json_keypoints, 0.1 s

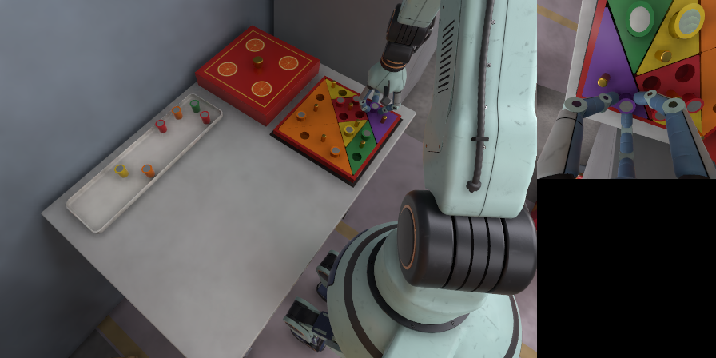R 221 -421 819, 0 0 -100, 99 -11 0, 26, tips 0 -21 146, 18 10 146, -18 11 146. Base. Camera 84 231 1514, 30 -37 -88, -79 -61 -1
{"arm": {"points": [221.5, -420.7, 939.4, 198.7, -418.1, 819.5, 244.0, -423.0, 819.4], "thumb": [0.0, -21.2, 145.8], "index": [17.7, 10.4, 146.2], "middle": [-17.6, 10.7, 146.1]}, "base": [0.0, 0.0, 0.000]}

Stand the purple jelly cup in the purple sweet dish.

{"arm": {"points": [221.6, -420.2, 946.3, 193.3, -417.0, 826.3, 249.7, -423.1, 826.2], "thumb": [0.0, -25.8, 145.9], "index": [22.5, 13.2, 146.3], "middle": [-22.6, 13.1, 146.3]}, "base": [0.0, -0.1, 0.000]}
